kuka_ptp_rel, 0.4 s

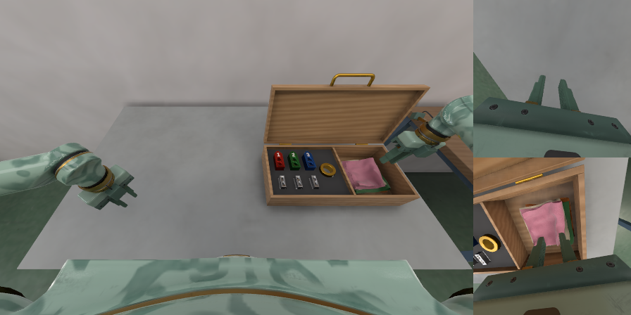R joints 39 62 -26 70 110 -114 30, 446 -546 127, 1 12 -99, 2 -99 -12, 28. L joints 82 81 -107 128 -134 81 -91, 311 354 97, 0 0 -100, 86 -50 0, 27. Torso joints 385. Base. Head 0 54. Camera 123 0 592, 58 0 -81, 0 -100 0

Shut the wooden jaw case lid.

R: PTP_REL {A1 0.80, A2 2.19, A3 -1.83, A4 6.73, A5 -0.13, A6 -2.11, A7 6.82}
